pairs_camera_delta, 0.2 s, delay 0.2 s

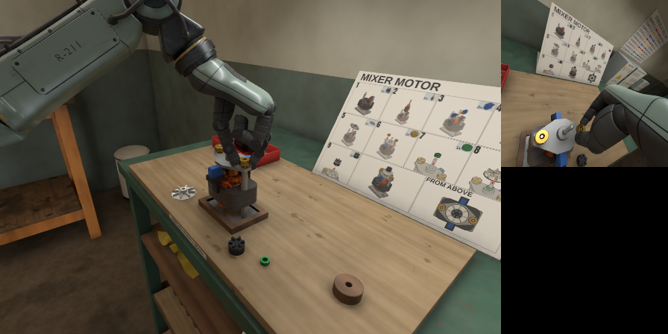R -11 -19 484, -2 90 44, 100 3 -1, 5, tips 20 40 148, 21 73 150, 8 54 76, -13 51 67. Camera 350, 2 -90 -43

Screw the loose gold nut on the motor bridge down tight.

position x=+0 y=-1 z=+0 rotation rx=-0.6 ry=+17.7 rz=+8.7 grip=-5 thumb thumb_x=+1 thumb_y=+15 thumb_z=-5 index index_x=+3 index_y=-14 index_z=-4 middle middle_x=+0 middle_y=+0 middle_z=+0 ring ring_x=+0 ring_y=+0 ring_z=+0
